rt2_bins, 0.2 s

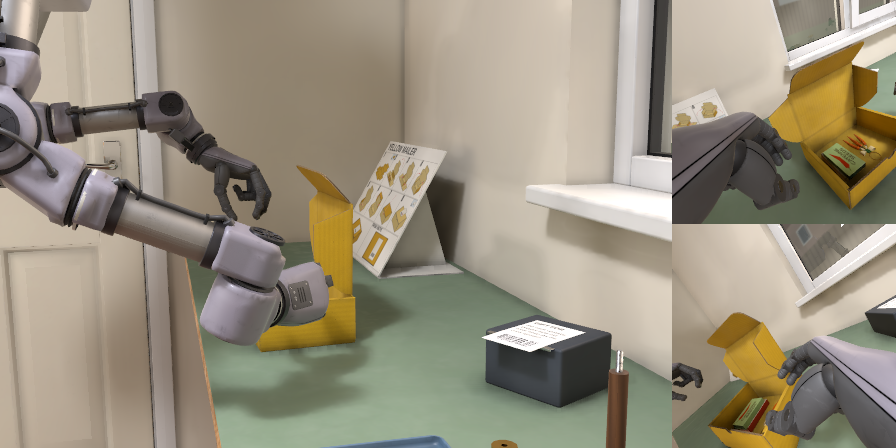R 328 -143 913, -4 96 -29, 98 9 16, 44, tips 15 17 124, 23 76 125, 5 76 125, -11 40 66, -27 38 60. L 314 205 970, 9 -31 -95, -98 15 -14, 27, tips 15 -26 124, 22 -68 125, 5 -68 125, -11 -40 67, -27 -37 60. Base. Camera 138 -1232 1180, 23 96 -16, 97 -24 -1

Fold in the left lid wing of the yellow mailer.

0 133 146 125 131 127 122 138 128 128 128 128 128 128 128 128 128 128 128 128 128 128 128 152 129 125 94 135 143 181 128 128 128 128 128 128 128 128 128 128 128 128 128 128 128 128 128 128
